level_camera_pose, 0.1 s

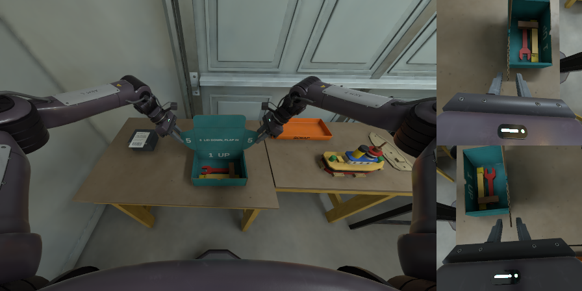R 181 491 472, -50 87 0, 1 1 100, 30. L -172 490 472, 50 87 -4, -6 -1 -100, 29. Base. Head 0 49. Camera 662, 0 76 66, 100 0 0
R545623368450587500501501600030 L457623368550587496494499400029 B500500500 E500500

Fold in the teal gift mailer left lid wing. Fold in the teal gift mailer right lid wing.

R545623368450587500501501600025 L457623368550587496494499400027 E500499
